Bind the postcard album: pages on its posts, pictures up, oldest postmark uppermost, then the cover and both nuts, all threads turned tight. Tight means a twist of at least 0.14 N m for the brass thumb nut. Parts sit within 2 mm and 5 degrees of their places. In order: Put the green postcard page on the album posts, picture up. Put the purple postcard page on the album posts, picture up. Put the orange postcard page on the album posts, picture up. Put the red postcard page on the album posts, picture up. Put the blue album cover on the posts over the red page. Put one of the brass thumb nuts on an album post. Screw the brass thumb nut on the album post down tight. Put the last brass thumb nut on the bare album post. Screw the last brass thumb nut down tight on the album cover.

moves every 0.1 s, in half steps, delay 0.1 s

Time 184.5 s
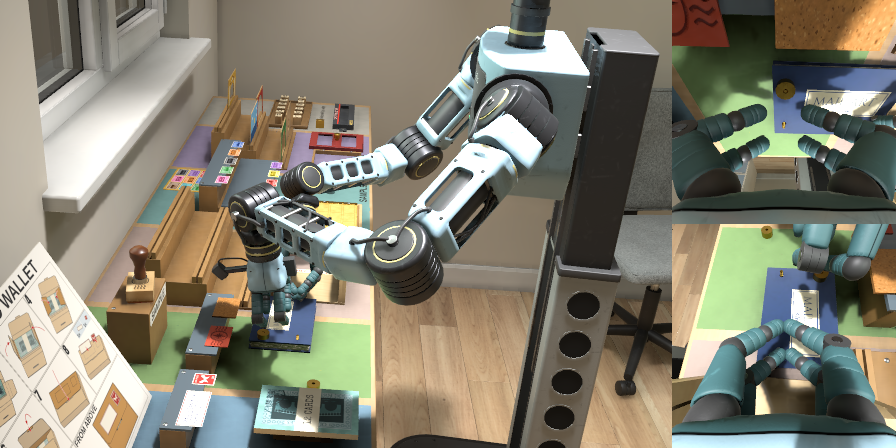C525 R492685574501571429400500498000t518494630i519507630m481508630r481495630e552644660 L484684545518598499503500600029t518522609i519477609m481478609r481522609e530625494

R504500500 L502522500
L502522500
R504502500 L502520500
L502520502
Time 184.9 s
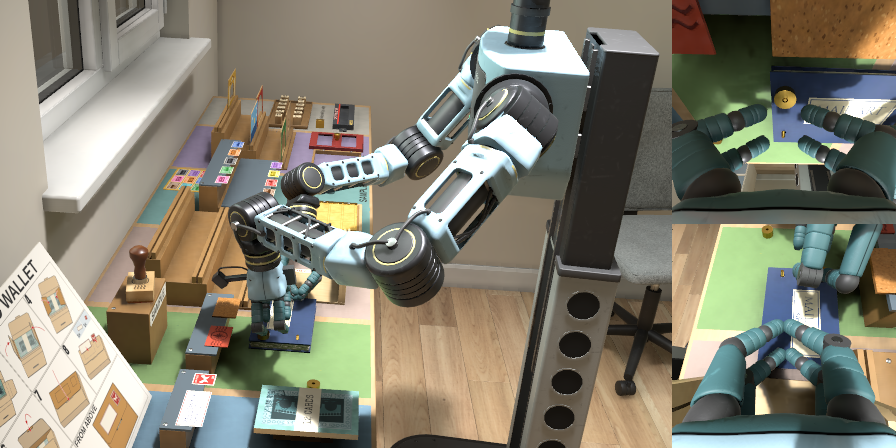C525 R492685574501571429400500498000t518494630i519507630m481508630r481495630e552644660 L484689545518598499503500600029t518522609i519477609m481478609r481522609e531626495

L502516502
R502502500 L504514502
hold
R502504500 L502504500
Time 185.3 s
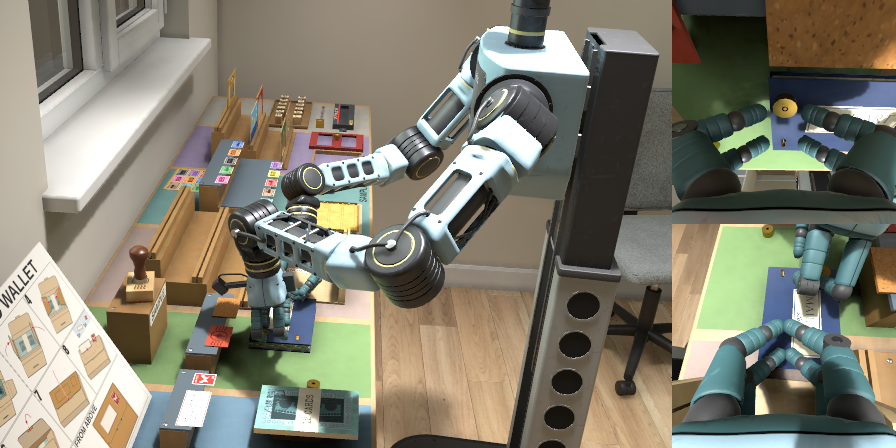C525 R493685574501571429400500498000t518494630i519507630m481508630r481495630e553644660 L484692545518598499503500600029t518522609i519477609m481478609r481522609e531627496

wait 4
Lt500501500
L500502500
hold
hold
hold
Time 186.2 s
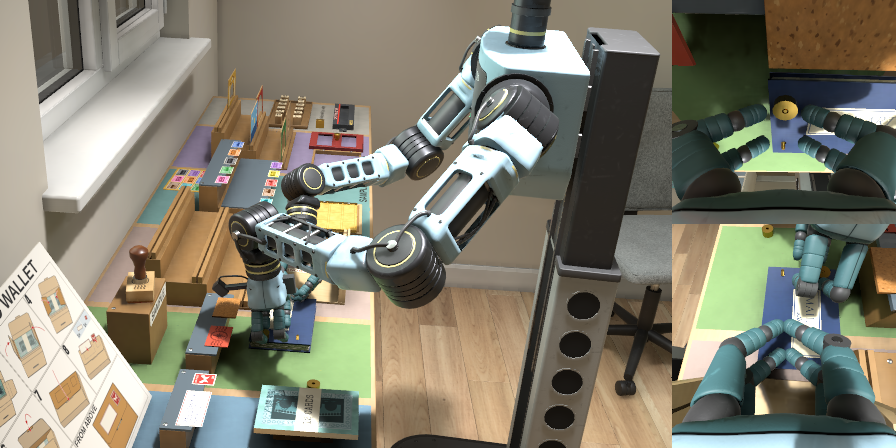C525 R493686574501571429400500498000t518494630i519507630m481508630r481495630e552644660 L484693545517598499503500600029t518523609i519477609m481478609r481522609e531627496

L500500502t500496501i500505500m500505501r500495500
L498500502
Lt500495500i500505500m500505500r500495500
Lt500495500i500505500m500505500r500495500
Lt500499500i500501500m500501500r500499500
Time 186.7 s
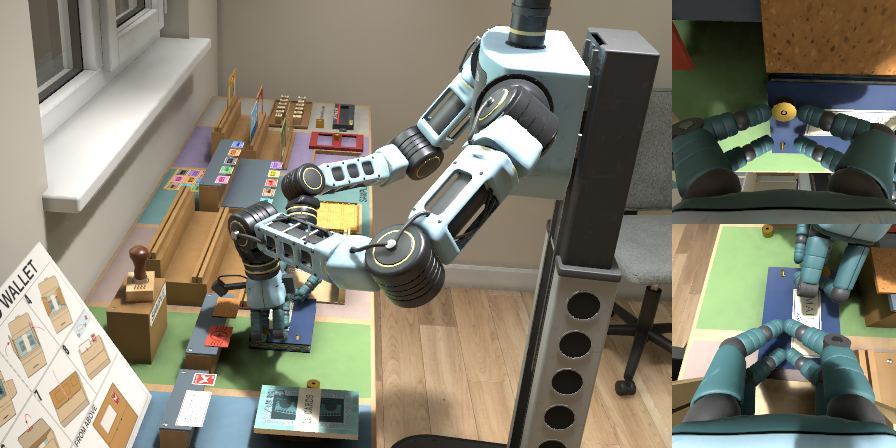C525 R493686574501571429400500498000t518494630i519507630m481508630r481495630e552644660 L483693546517598499503500600020t518518609i519482609m481482609r481518609e531627496

Lt500498499i500504498m500504498r500496498
Lt500496497i500508495m500508495r500493495
Lt500493495i500511492m500511492r500490492
Lt500495496i500509494m500507495r500494495
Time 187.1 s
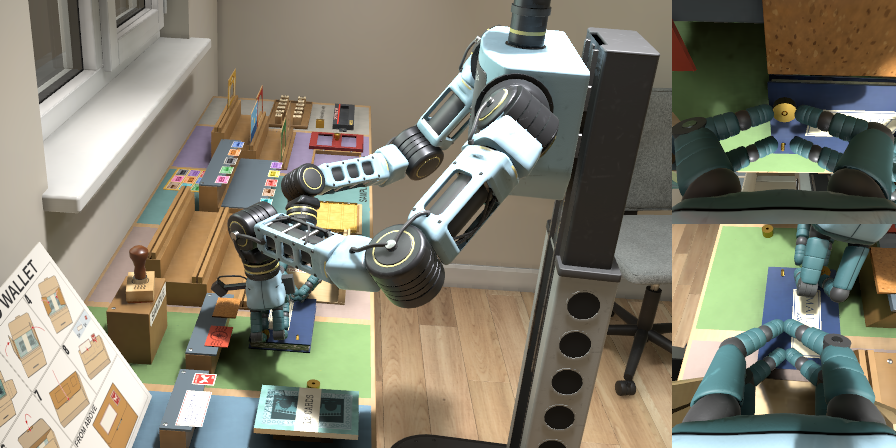C525 R493686574501571429400500498000t518494630i519507630m481508630r481495630e552644660 L483693545518598499503500600017t518516608i519484609m481488607r481512607e531627496

Lt500496498i500507496m500501500r500499500
Lt500497499i500506497m500497503r500502503
Lr500503503
L502500500t500497499
R504504498 L506500499
R506504497500498500500 L511500495500498500500t500497499
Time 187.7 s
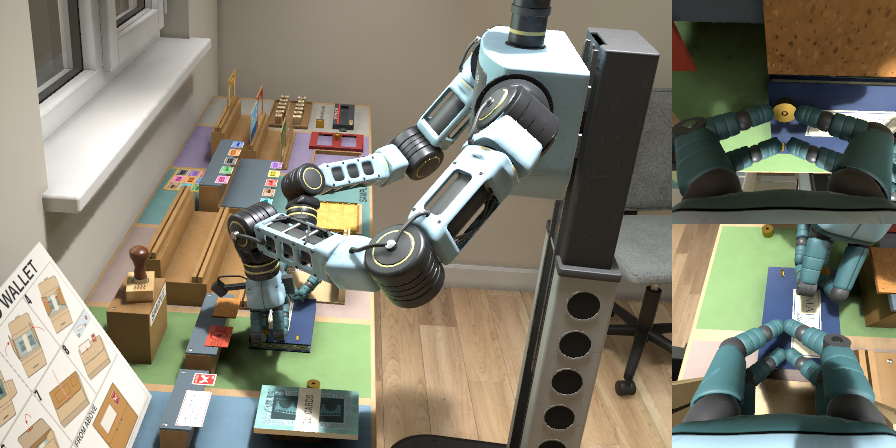C525 R493686574501571429400500498000t518494630i519507630m481508630r481495630e552644660 L483693545518598499503501600017t518516608i519484609m481490606r481511606e531627496

R511504493500496500500 L515500492500496500500
R515504490500494500500 L519500488500494500500t500496498i500507496m500501499r500498499
R518504486500494500500 L524500485500494500500t500495498i500508495m500502499r500497499
R520504484500492500500 L526500483500492498500t500496498i500507496m500501499r500499499
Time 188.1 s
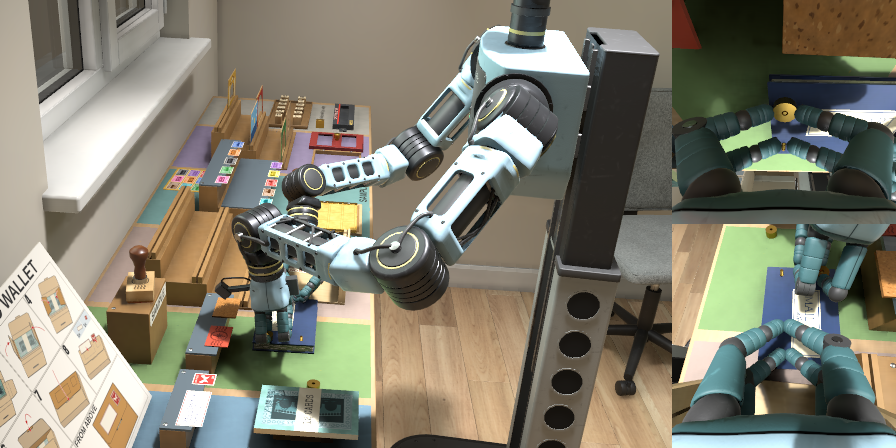C525 R494686573503571429400500496000t518494630i519507630m481508630r481495630e552645659 L486693544517598499501501600017t518516608i519484609m481490606r481510606e532627495

R520504484500492500500 L526498481500492498500t500497499i500506497m500499501r500501501e515488476
R520502482500492500500 L526498481500492500500
R520502484500492500500 L524500483500494500500t500496499m500499501r500501501
R520504486 L524500485500494500500t500497499i500505497m500499501r500501501
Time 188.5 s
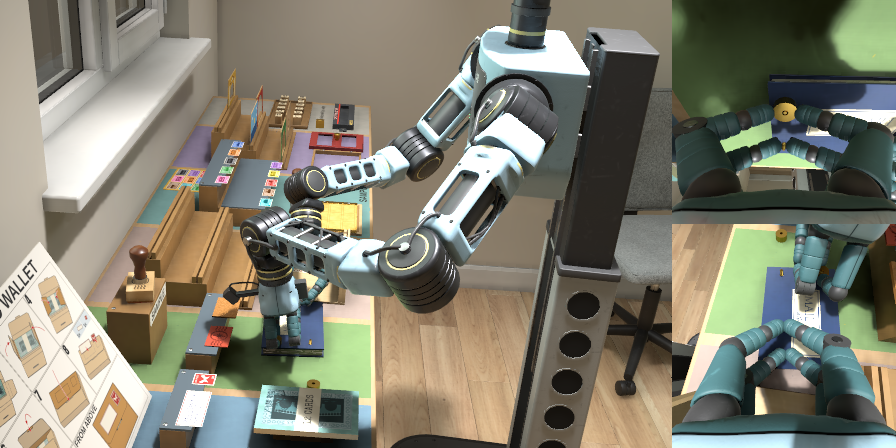C525 R496686570505571430400500492000t518494630i519507630m481508630r481495630e552645658 L490693541518598500496501600017t518517609i519484609m481490606r481510606e535626490

R515504488500494500500 L519500488500494500500i500504498m500498501r500502501
R513504491 L515500490i500505497m500499500r500501500
R509502493 L511500493i500504498r500501501
R506504497500498498500 Li500505497
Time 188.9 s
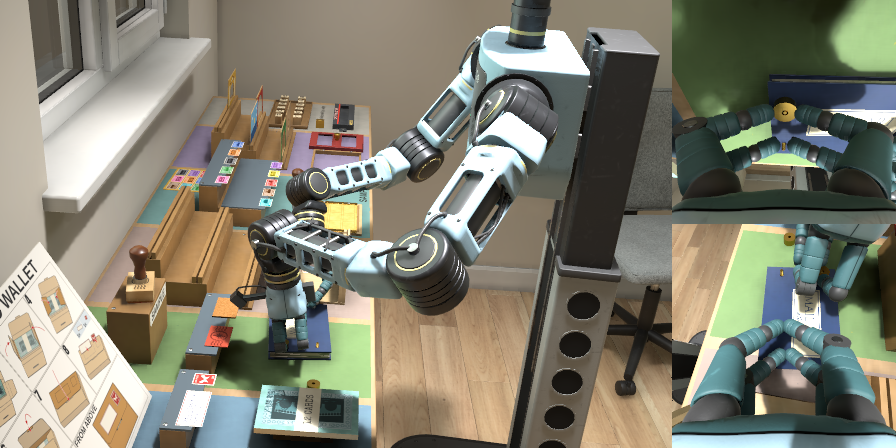C525 R499686568507571430401499489000t518494630i519507630m481508630r481495630e552645657 L492693539517598501493501600017t518517609i519484609m481489607r481511607e538624487

Lt500496498i500506496m500501499r500499499
Li500507496m500502499r500498498
Lt500495497i500508495m500503498r500497497
Li500509494m500503498r500497498
Lt500494497r500497499
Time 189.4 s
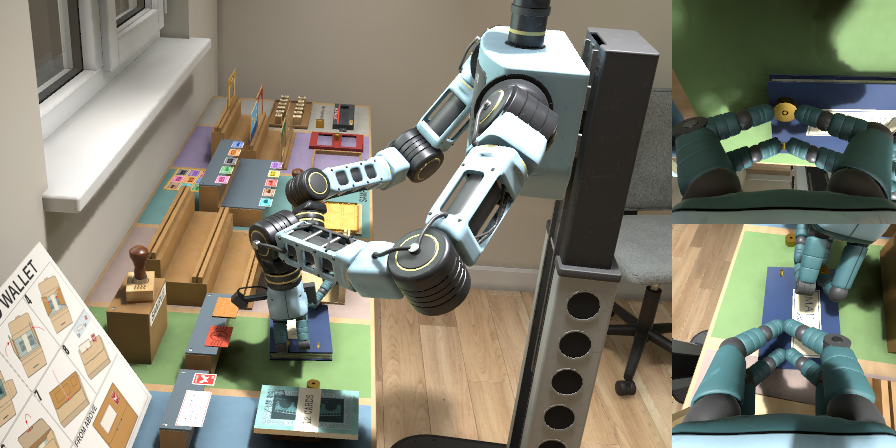C525 R499686568508571430401500488000t518494630i519507630m481508630r481495630e552645657 L493693539518598500493501600016t518516608i519484609m481491605r481509605e538624487

L502500500500504500500m500501500r500499500
L503500494500532500500t500496498i500506496m500499501r500501501
Rm500497499 L501500488500566500500t500498499i500503498m500496502r500504502
L500500486500588498500t500499500i500502499m500495503r500505503
L498500484500594498500
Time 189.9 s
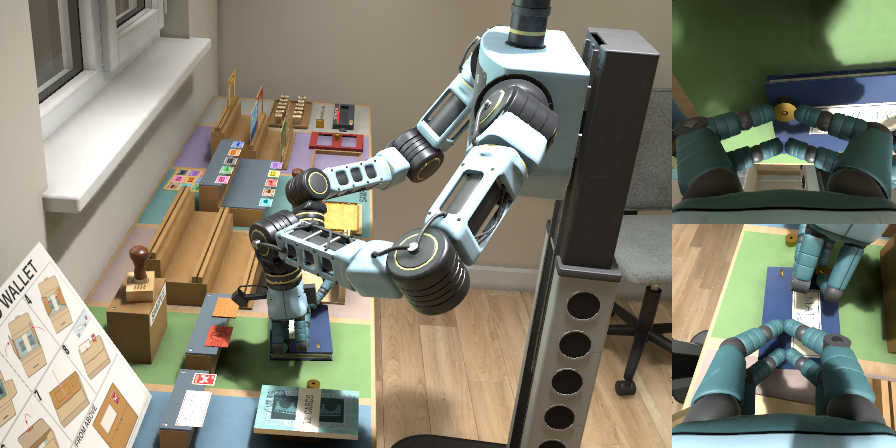C525 R499686568508571430401500488000t518494630i519507630m481508630r481495630e552645657 L493693538517598499502501600015t519516608i519485608m481492605r481508605e538624487

L497500488500578498500t500496498i500505497m500500501r500500501
L499500492500554500500t500495497i500508496m500504498r500497498
L501500494500530500500t500494497i500508495m500505497r500495497
Lt500494497i500509495m500505497r500495497
